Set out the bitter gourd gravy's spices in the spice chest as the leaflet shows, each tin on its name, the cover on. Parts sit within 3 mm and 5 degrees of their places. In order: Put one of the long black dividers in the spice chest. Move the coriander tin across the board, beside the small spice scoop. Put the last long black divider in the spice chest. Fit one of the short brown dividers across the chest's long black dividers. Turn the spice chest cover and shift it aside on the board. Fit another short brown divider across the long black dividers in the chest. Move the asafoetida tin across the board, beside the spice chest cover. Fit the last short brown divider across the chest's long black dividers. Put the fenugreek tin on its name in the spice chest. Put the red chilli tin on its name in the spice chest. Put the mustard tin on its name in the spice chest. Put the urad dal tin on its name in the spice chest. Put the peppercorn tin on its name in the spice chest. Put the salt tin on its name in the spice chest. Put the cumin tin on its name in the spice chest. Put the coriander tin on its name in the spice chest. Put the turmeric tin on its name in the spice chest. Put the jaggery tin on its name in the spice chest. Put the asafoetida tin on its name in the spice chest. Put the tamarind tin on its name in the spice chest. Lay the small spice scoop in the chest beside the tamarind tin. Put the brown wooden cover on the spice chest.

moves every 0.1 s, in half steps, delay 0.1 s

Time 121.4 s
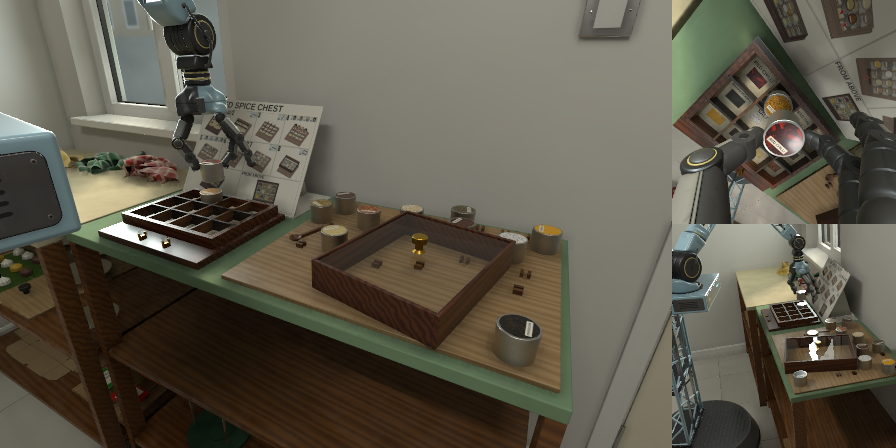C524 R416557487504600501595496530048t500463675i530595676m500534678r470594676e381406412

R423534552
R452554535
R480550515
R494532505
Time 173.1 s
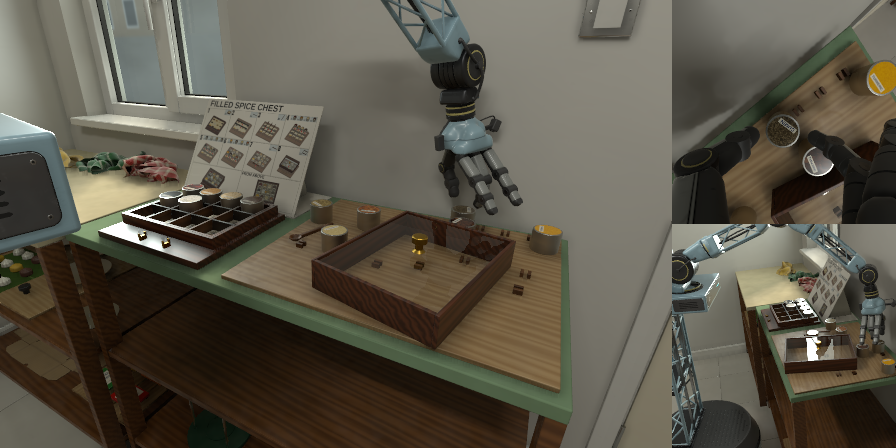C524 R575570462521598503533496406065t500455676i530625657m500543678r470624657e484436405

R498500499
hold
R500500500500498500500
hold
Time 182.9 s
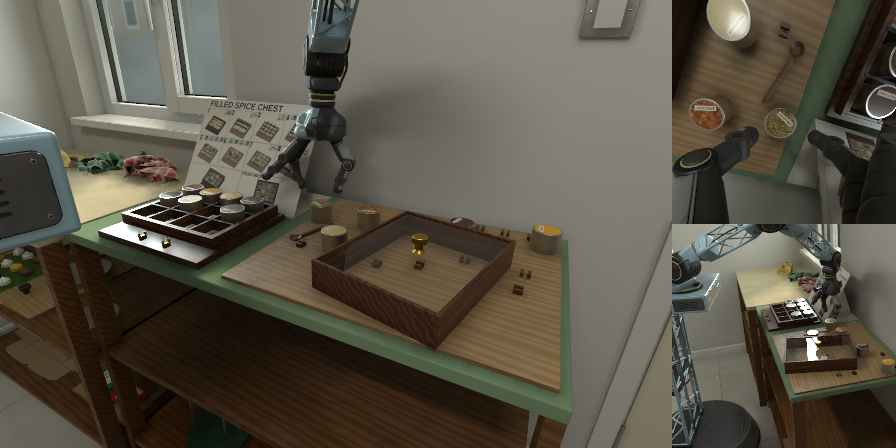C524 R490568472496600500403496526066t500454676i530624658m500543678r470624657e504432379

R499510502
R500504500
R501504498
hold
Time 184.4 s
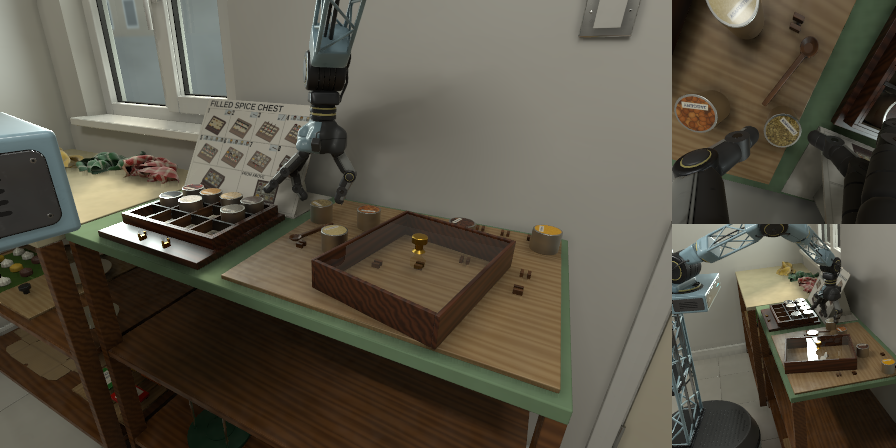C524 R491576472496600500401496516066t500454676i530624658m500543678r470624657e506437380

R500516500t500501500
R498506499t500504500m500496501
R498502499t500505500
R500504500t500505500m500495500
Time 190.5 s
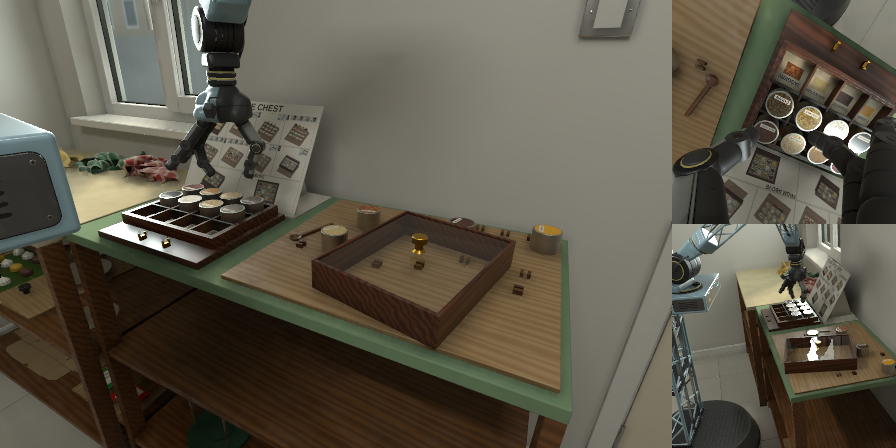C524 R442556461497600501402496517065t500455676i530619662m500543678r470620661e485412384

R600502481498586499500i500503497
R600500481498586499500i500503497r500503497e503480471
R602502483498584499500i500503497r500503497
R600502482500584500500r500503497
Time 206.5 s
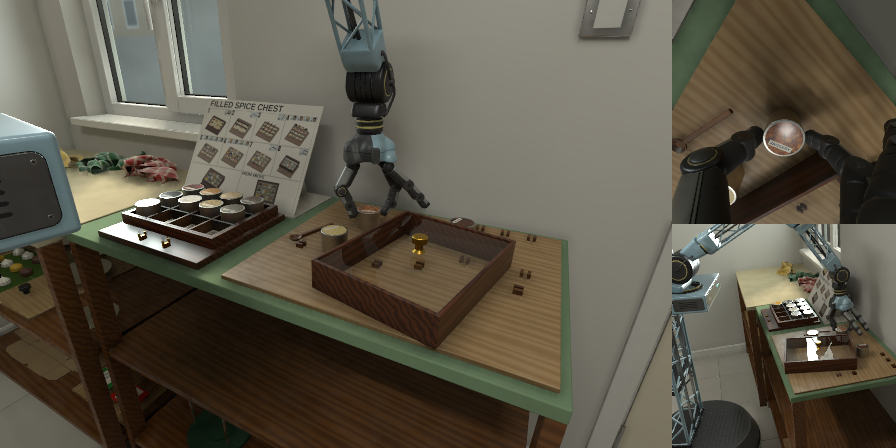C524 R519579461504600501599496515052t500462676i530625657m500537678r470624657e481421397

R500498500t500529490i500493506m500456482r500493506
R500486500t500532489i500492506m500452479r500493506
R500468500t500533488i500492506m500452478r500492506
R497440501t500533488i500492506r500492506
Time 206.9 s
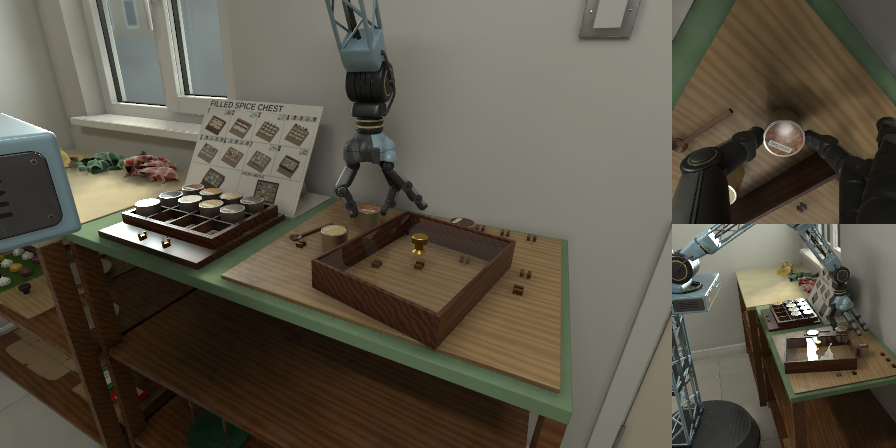C524 R519577462504600501599496515048t500463675i530617663m500535678r470618663e480419396

R487420498i500492505r500492506
R446430487500504500500i500492505r500492505e459436474
R402454476500508500500i500492505r500492505e443436485
R374476472498510499500i500492505e429440497
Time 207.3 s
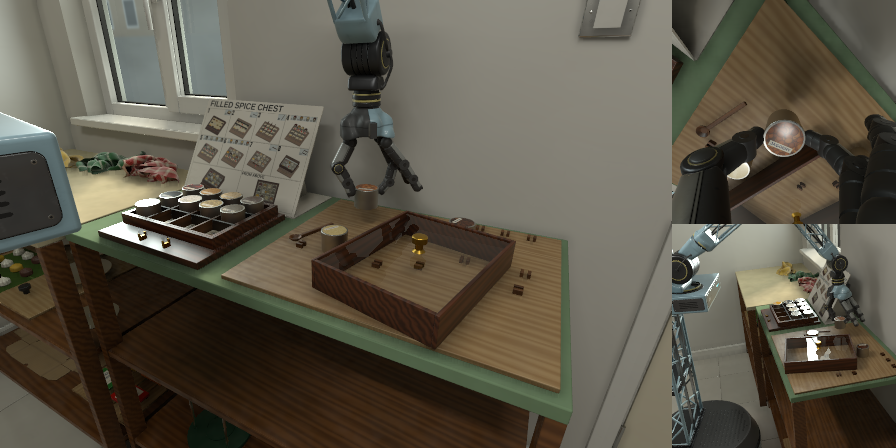C524 R512563460504600501599496513048t500464675i530607670m500535678r470608670e472406392

R368484470497510501500i500492505r500494503e423448503
R369490468499510502500i500493504e422454504
R371490469499510502500r500496502e423458503
R368490470499510502500r500495502e423460503
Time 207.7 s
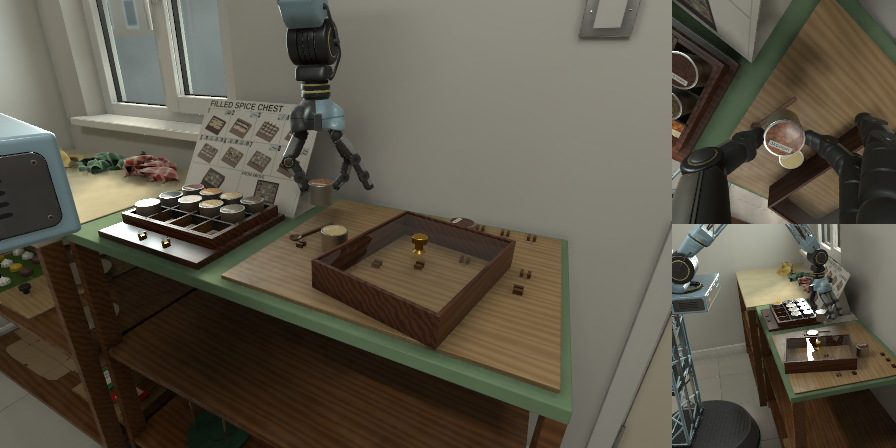C524 R484560453504600501600496506048t500464675i530598675m500535678r470601674e455395392

R369490468497510501500e421464502
R369490468498510499500
R369490468500510500500i500499500r500497501
R369490468499510502500
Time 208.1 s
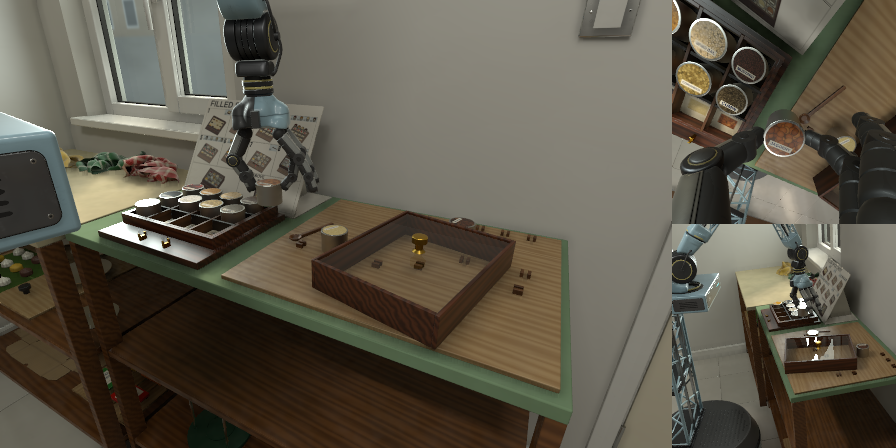C524 R456558447505600500600495498048t500464675i530597676m500535678r470596676e436388392

R377496471499510502500
R405524479i500499500
R441550486499504502500
R476552493
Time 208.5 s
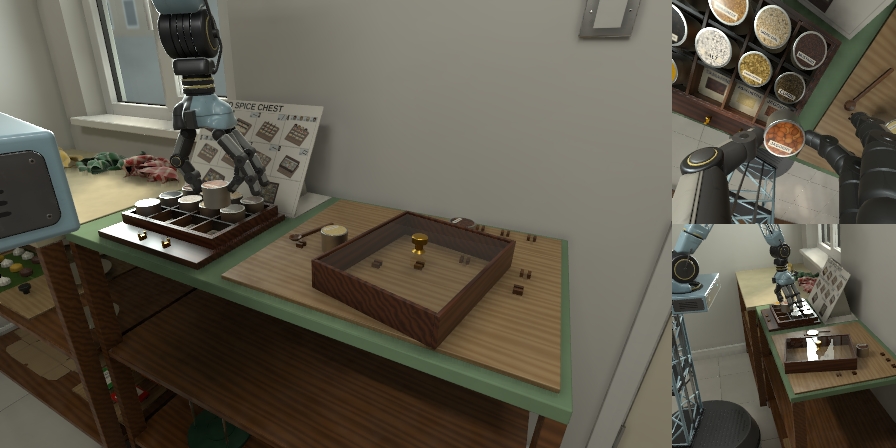C524 R433561441504600500600496492048t500464675i530595676m500535678r470594676e423388396

R492534497
R499516497500500500500
R500506500
R500502500
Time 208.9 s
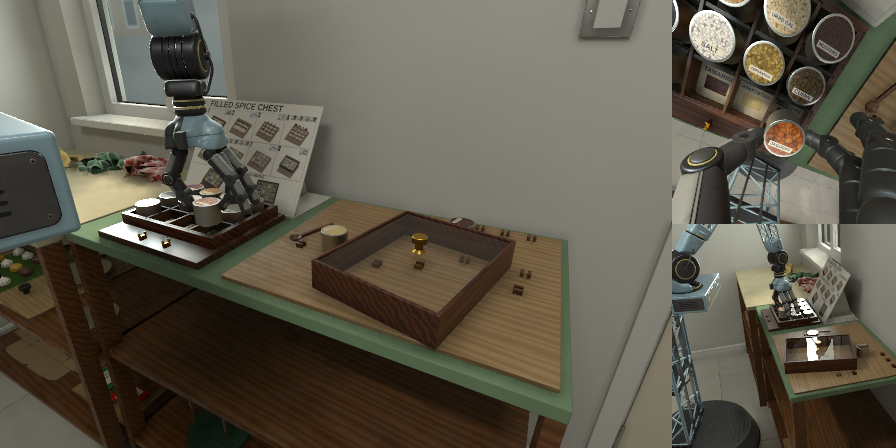C524 R431568441504600500600496491048t500464675i530595676m500535678r470594676e423391400

R500502500
hold
hold
hold
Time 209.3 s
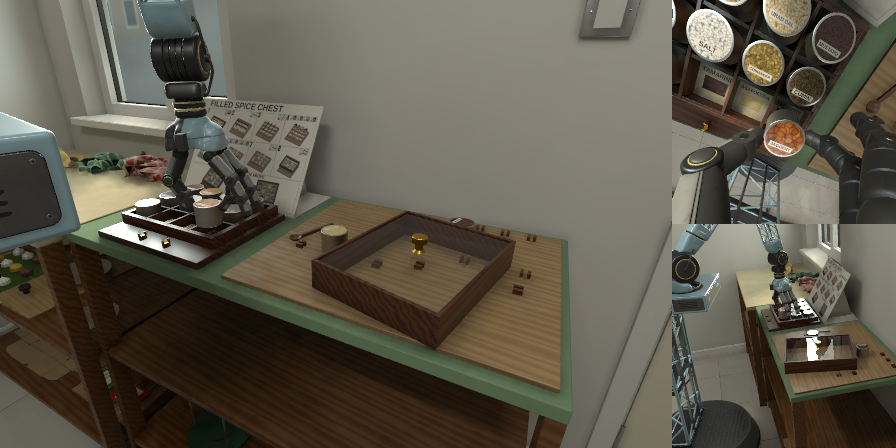C524 R431568441504600500600496491048t500464675i530595676m500535678r470594676e423391400

hold
R502506501
R504516501503500499500
R503528499
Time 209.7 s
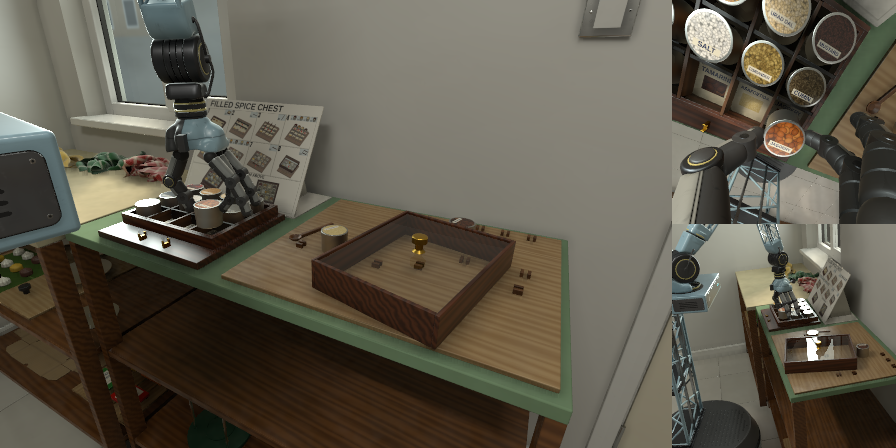C524 R432570441504600500600496491048t500464675i530595676m500535678r470594676e423393402

R500534500
R500530500
R502520501t500525493m500462486
R503508499500500500500t500509498m500486497
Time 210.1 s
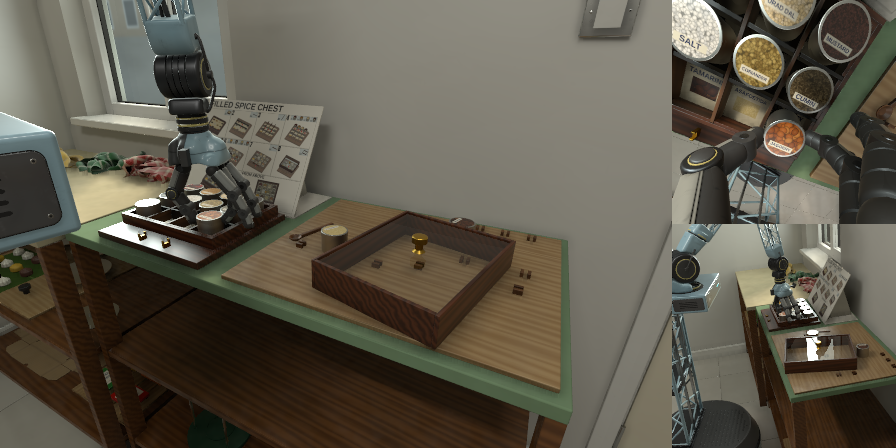C524 R432576441504600501600496491048t500464675i530595676m500535678r470594676e423397406

R501504498t500499500m500500501
Rm500501500
Rt500499500
Rm500500499
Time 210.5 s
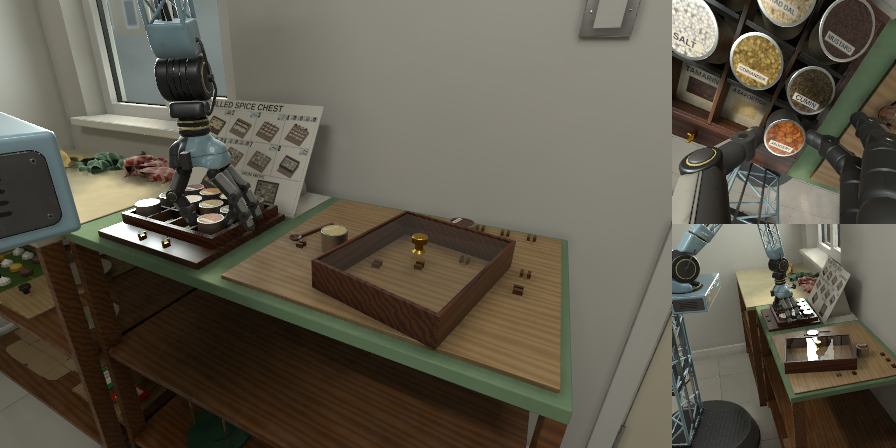C524 R432577441504600501600496491053t500462676i530595676m500538678r470594676e423397407

Rt500497500m500501500
Rt500494500i500510495m500505500r500510495
Rt500493500i500519489r500517491
Rt500496500i500520488m500503500r500517491
R500498500i500518488r500516490
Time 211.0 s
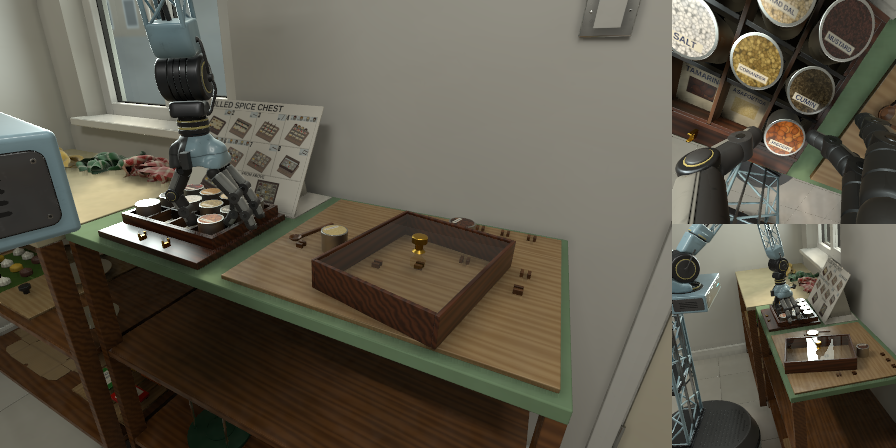C524 R432577441504600501600496491061t500457676i530604672m500541678r470603672e423397407

R500488500i500512491r500514490
R504476501500496500500t500499500i500508494m500502500r500511491
R521456498500486500500t500498500
R543442493500474500500i500502498e549460444
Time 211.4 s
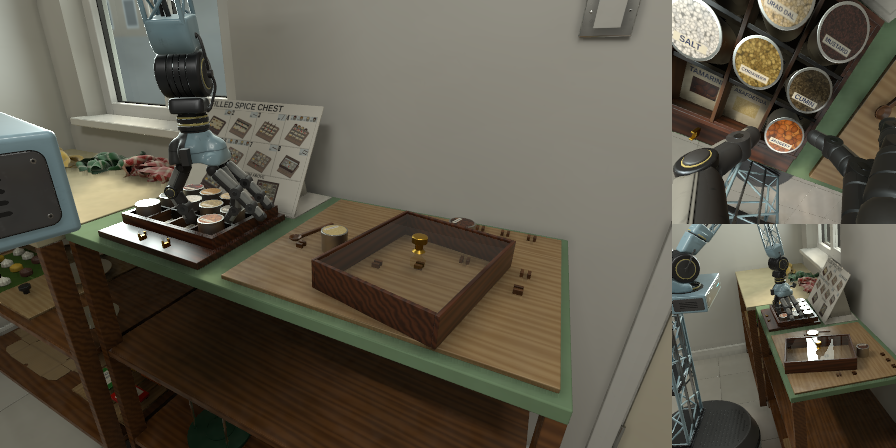C524 R433573441504600501600496494064t500456675i530623658m500543678r470622659e424394403

R563454490499462502500r500505496e571470447
R580478487499454502500i500501499r500505496e579488460
R586492488499448502500e574498471
R586496488499448502500i500503497
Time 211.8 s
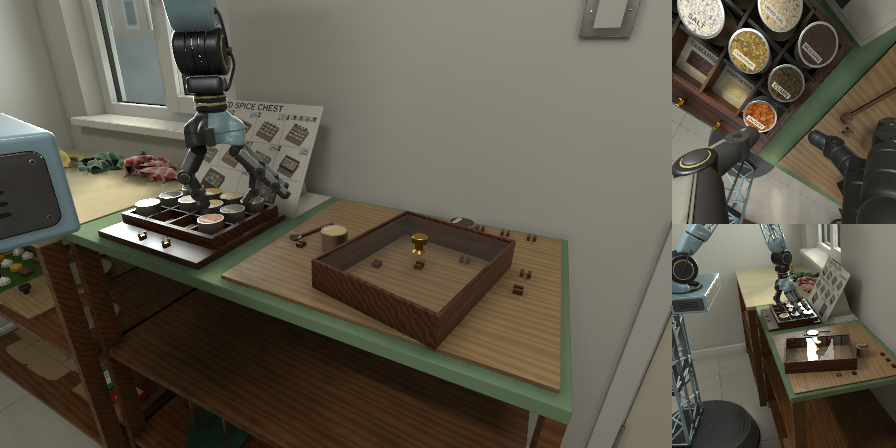C524 R447565439504600501597496523066t500454675i530621660m500544678r470625657e439390393

R586496489500448500500i500504497
R588498488500448500500
R587498487500448500500i500503497
R587498487500448500500i500501499
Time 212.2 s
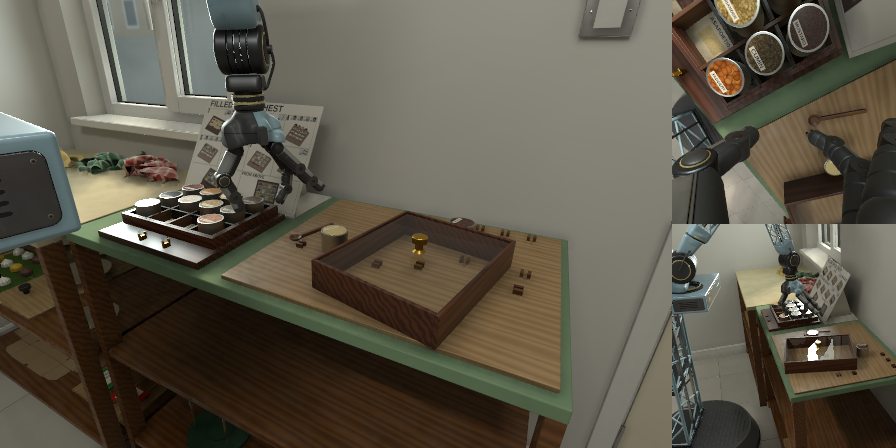C524 R465564436503600502581496559066t500454675i530624657m500544678r470623658e456391386

R588498488500448500500
R588498488500448500500
R590498486502446501500
R587504487502448501500
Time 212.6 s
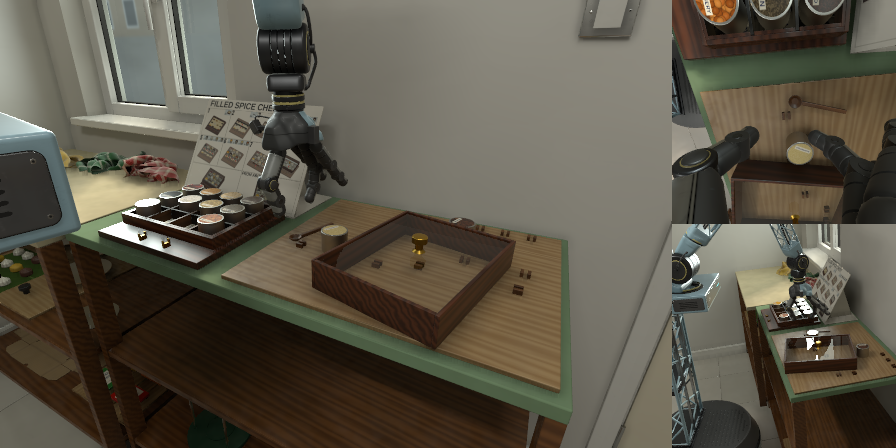C524 R481564434502600503556496583066t500454675i530625657m500544678r470623658e469394378

R584514487500450500500e582536452
R566522492500460500500e566538468
R535526495500480500500e536528491
R508520498
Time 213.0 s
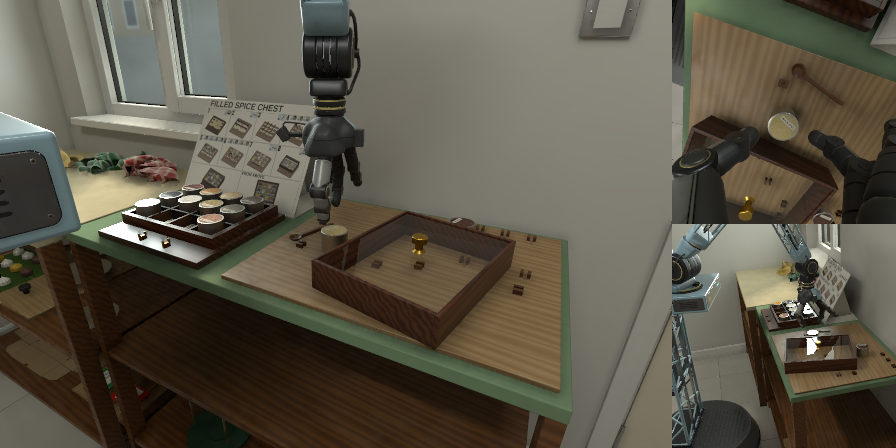C524 R500567431501600503521497598066t500454675i530625657m500544678r470623658e487402368

R497510501
R499506502500500500500
R500504500
hold
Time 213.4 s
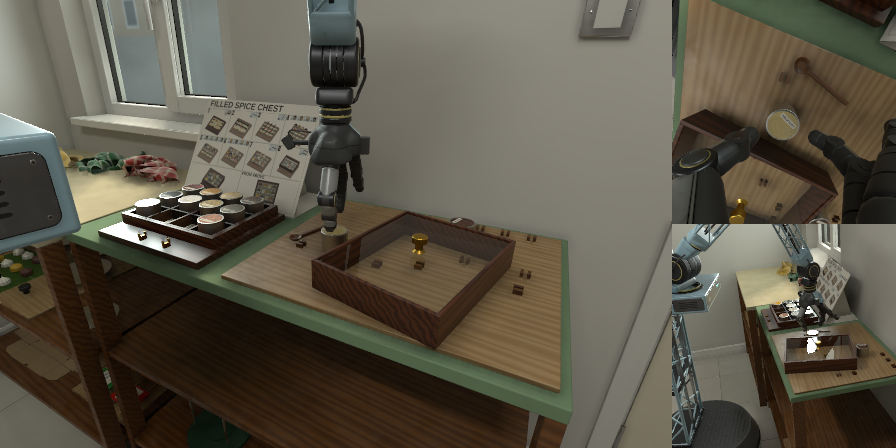C524 R500570432500600503521497598066t500454675i530625657m500544678r470623658e487403369

R500500500
hold
hold
hold
R498506499
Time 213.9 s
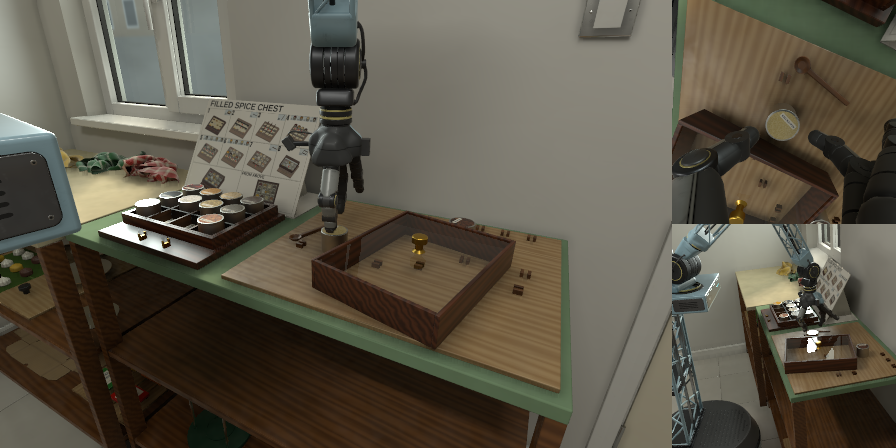C524 R500570432501600503521497598066t500454675i530625657m500544678r470623658e487403369

R498516499
R498532499500502500500
R500538500
R499530502
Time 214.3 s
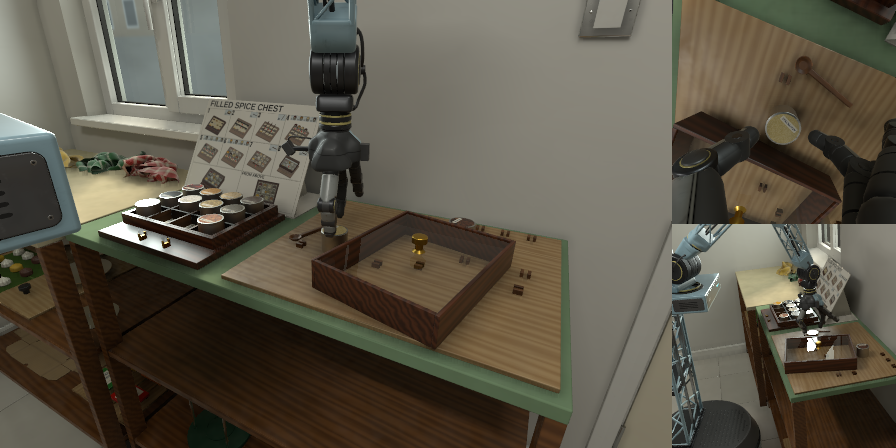C524 R500575431500600503522497598066t500454675i530625657m500544678r470623658e488406373

R499518502t500501500m500498500
R500508500t500505500m500495500
R498504499
R500502500t500505500m500495500
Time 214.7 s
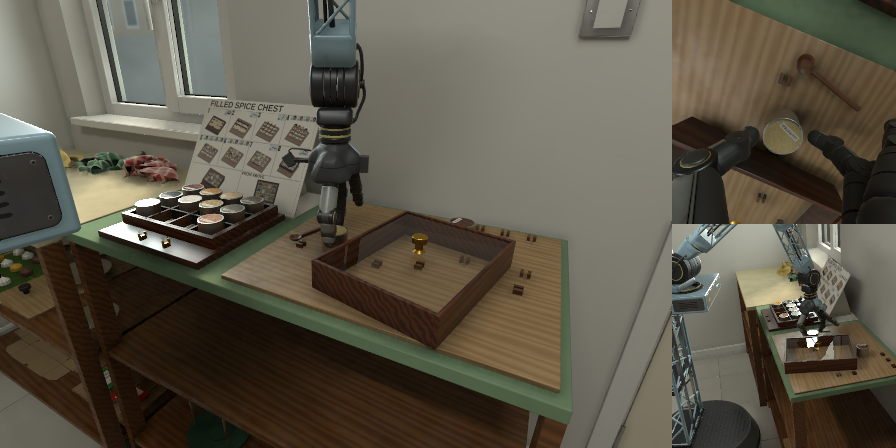C524 R500578432501600503522497598061t500456676i530625657m500541678r470623658e489408375

R500502500t500505500m500495500
R500502500t500505500m500495500
Rt500500501m500495500
Rt500504499i500499501m500492498r500501499
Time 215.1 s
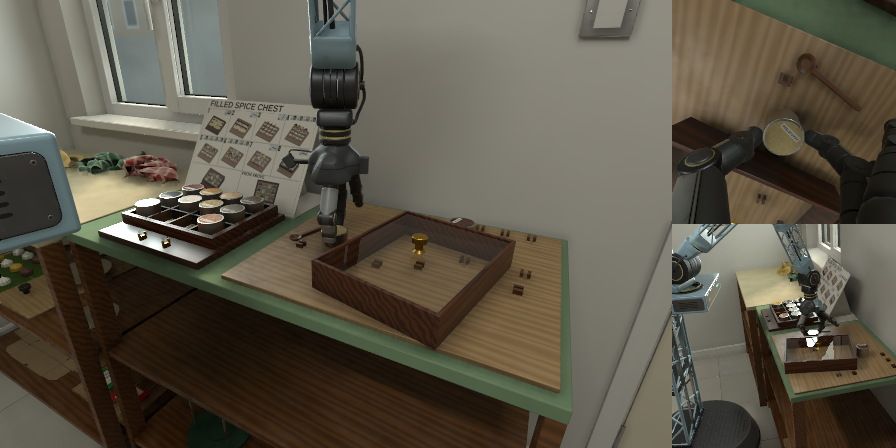C524 R499579432501600503522497598052t500461676i530625657m500536678r470623658e489408375

Rt500517496i500494505m500473492r500498502
R500498500t500530491i500493506m500458483r500494505
R498488499t500533488i500492506m500454479r500491507
R496474499501498498500t500534488i500492506m500453479r500491507
R483452503501488498500i500492506r500494504
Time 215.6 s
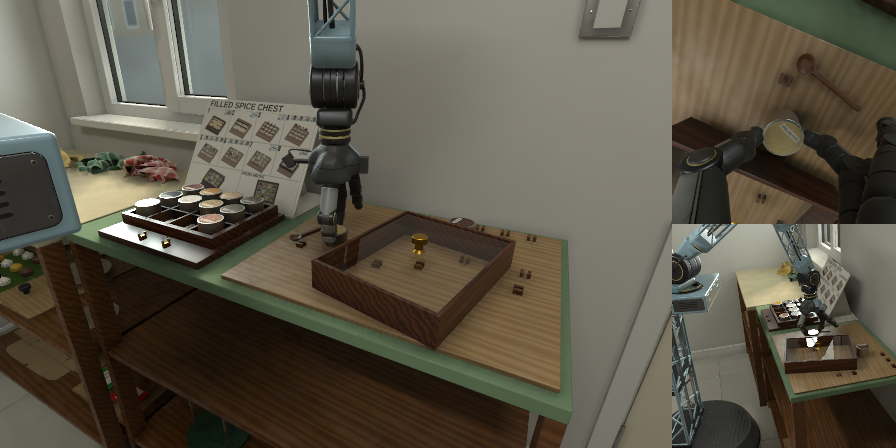C524 R499578432501600503522497598048t500462675i530618662m500533678r470616664e488408375

R464438509500474500500i500492505m500452478r500498502
R438442513499454502500i500492505r500499500
R414456519499436502500i500492505r500501499e487476484
R399470523500428500500i500492505r500498501e488486496
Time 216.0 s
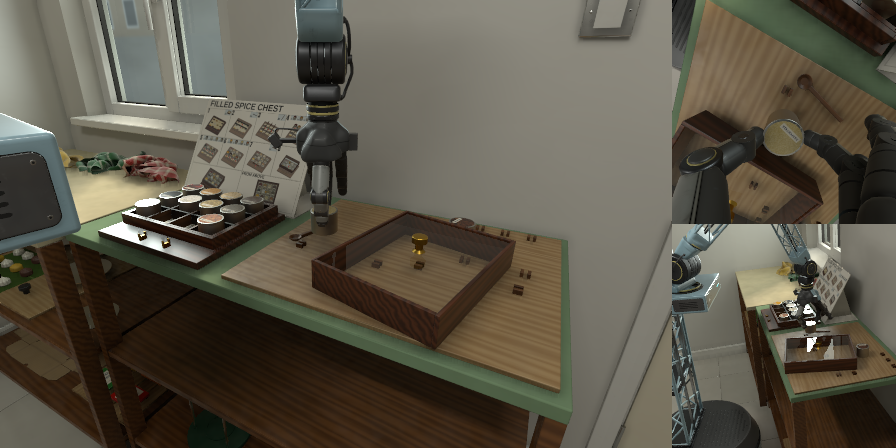C524 R489566434500600504497496600047t500463675i530607670m500534678r470607670e483399369

R396476523500426500500i500492505r500494503e488492504
R398478522499426502500
R399478523499426502500
R399478523501426503500r500495502
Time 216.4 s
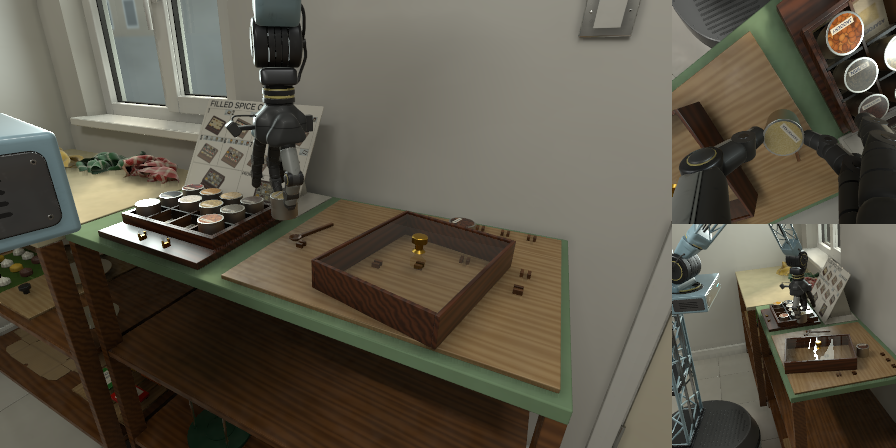C524 R467561438499600503445497583047t500463675i530599675m500534678r470602673e480397371

R398478522501426503500r500495502
R398478522499426502500r500495502
R399478523500428500500
R399478523500428500500e498516528
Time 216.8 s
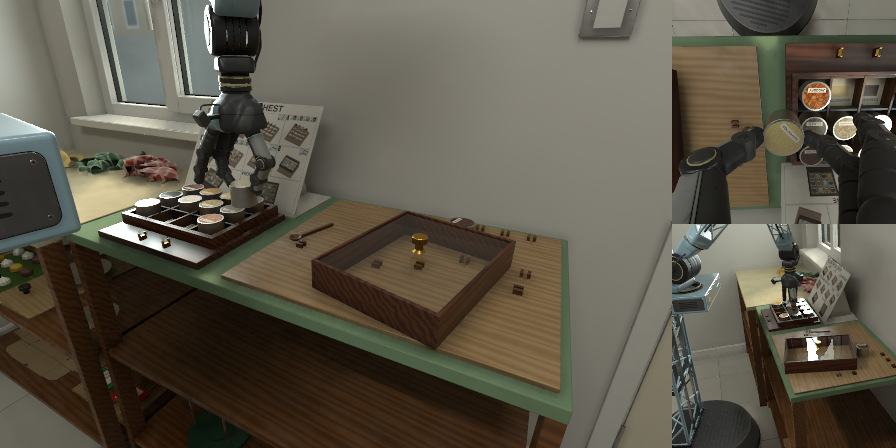C524 R446556443498600501409497542047t500463675i530598675m500534678r470597675e477398376

R398482522499428502500e502524533
R400500521501428503500e496534548
R408524521501432503500e493544563
R434550515500452500500e494550566
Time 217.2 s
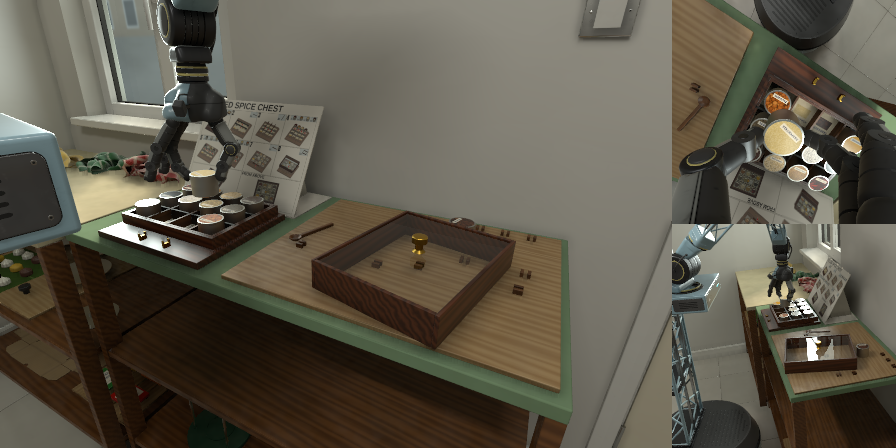C524 R424555448497600500401497489047t500463675i530598675m500534678r470596675e477405386

R465566508500476500500
R487554501502492501500
R496530499
R498512499
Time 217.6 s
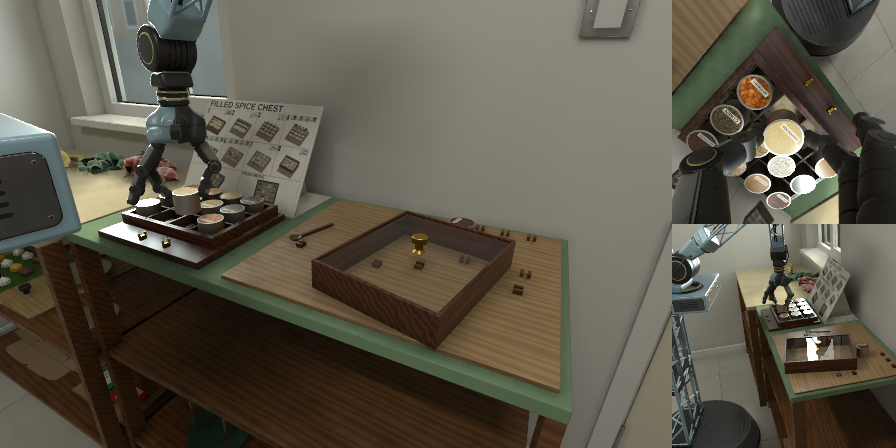C524 R417566449497600499404497472047t500463675i530598675m500534678r470596676e475413395

R500506500500500500500
R503504499
hold
R501500498
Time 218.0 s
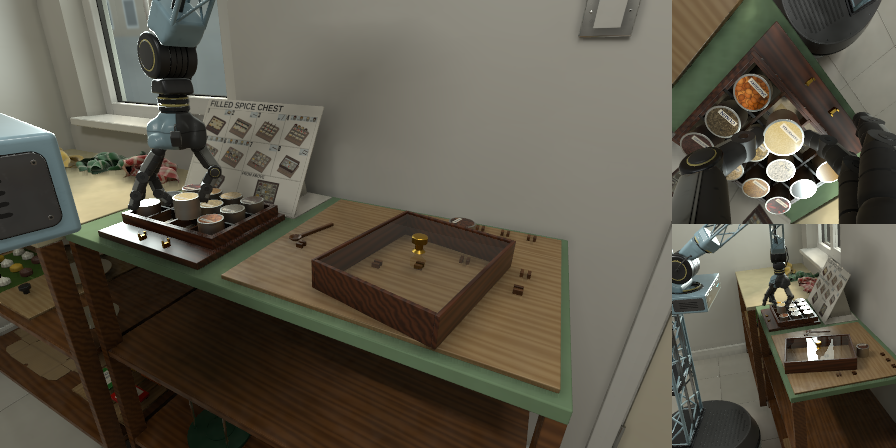C524 R417568449497600499404497472047t500463675i530598675m500534678r470596676e475413395

hold
R500500500
hold
R500500500
R499506497
R499516497502502501500
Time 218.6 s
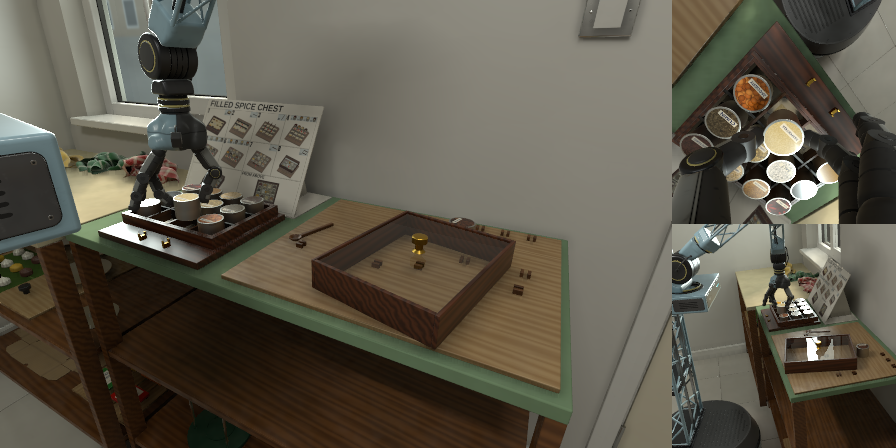C524 R417568449497600499404497472047t500463675i530598675m500534678r470596676e475414396

R499530497
R501538498
R501532498
R500520500t500525492m500463486r500499501
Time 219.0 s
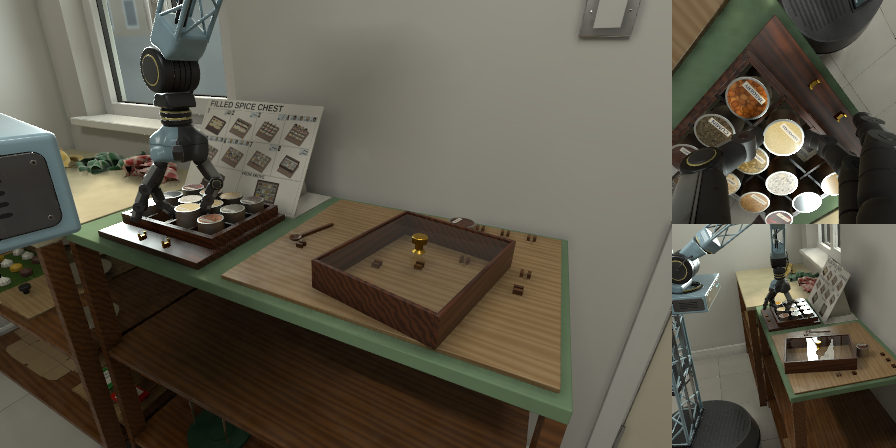C524 R417575449497600500404497473047t500463675i530598675m500534678r470596676e475417400

R500510500t500509498m500487497r500499500
R500504500t500499500m500500501r500500499
Rm500501500r500501500
Rt500499500r500501500
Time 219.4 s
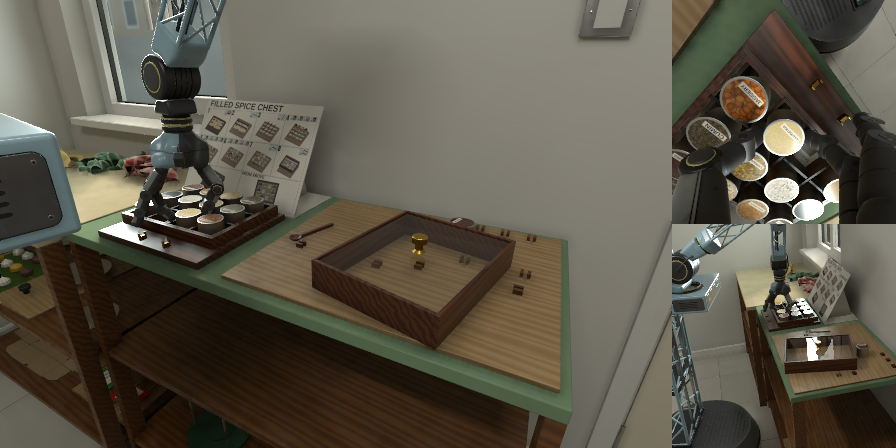C524 R417577449497600500404497473052t500461675i530598675m500536678r470596675e474418400

Rt500499500
Rt500497500m500501500
R500500500t500494500i500509495m500506500r500509495
Rt500494500i500515491m500507499r500517491
Rt500497501i500515490m500505500r500517490
R500494500t500499500i500513490m500501500r500516489
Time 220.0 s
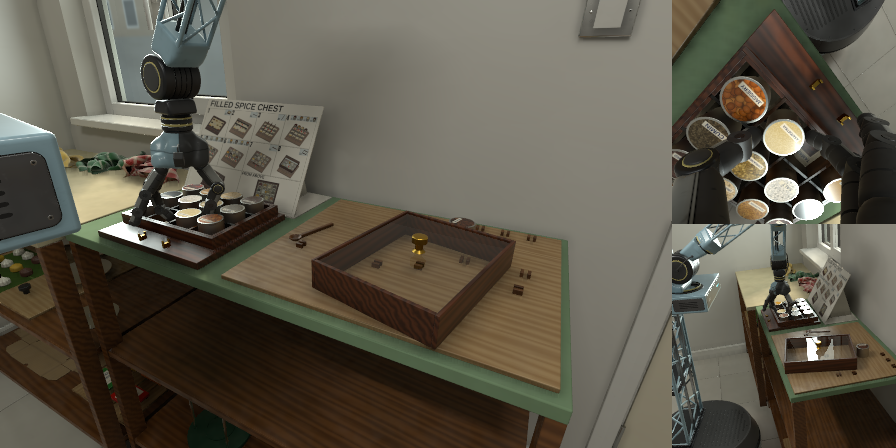C524 R417577449497600500404497473063t500456675i530608670m500542678r470608670e474418400

R500482500i500513490r500513490
R503462499i500510492r500510492e506480477
R506436499i500506495e511464459
R526426498500506500500t500499500m500501500e519458445
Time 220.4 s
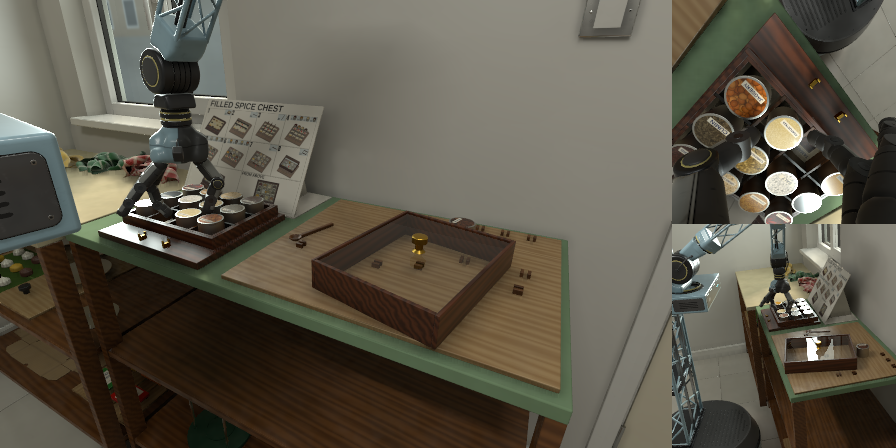C524 R417573449497600500404497473063t500455676i530622659m500542678r470622659e475416398

R568442496498516499500r500501499
R610470495497526501500i500501499
R633492494499532502500m500501500
R635502494500532500500e554504435
